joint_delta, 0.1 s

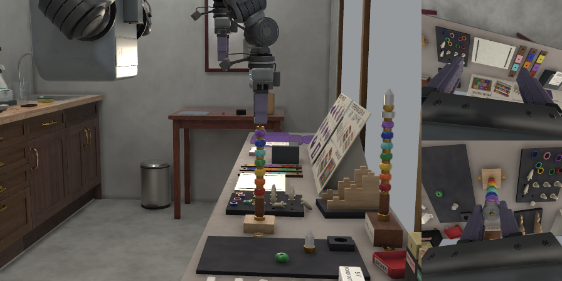R joints 135 -7 -135 107 -31 30 -164, 415 20 1086, 0 0 -100, -10 99 0, 29. L joints 17 131 -8 130 -71 37 127, 295 445 1233, 0 0 -100, 0 100 0, 94. Torso joints 656. Base. Camera 409 -1334 1242, -9 98 -15, 100 9 0

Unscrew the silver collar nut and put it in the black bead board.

R506503503501498506500471 B500500500
